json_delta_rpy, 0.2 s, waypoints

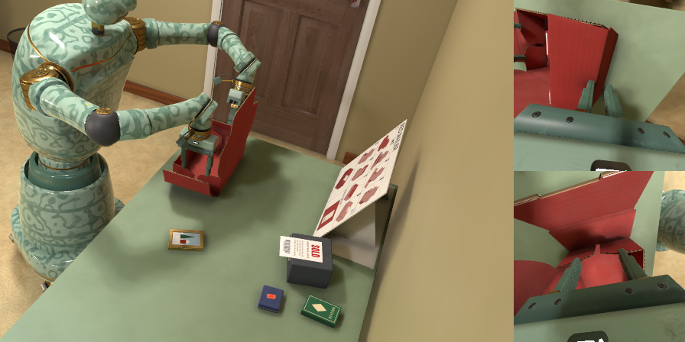R 576 -126 843, 1 -1 -100, -100 -4 -1, 67. L 581 139 855, 2 -46 -89, -4 88 -47, 20. Base. Camera 1064 -1344 1830, -19 78 -59, 93 34 15

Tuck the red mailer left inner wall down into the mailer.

{"right": {"position": {"x": -0.1, "y": -0.5, "z": -10.5}, "rotation": {"roll": -0.1, "pitch": 0.5, "yaw": 0.0}, "grip": 0.62}, "left": {"position": {"x": 0.9, "y": -8.0, "z": 1.4}, "grip": 0.49}}
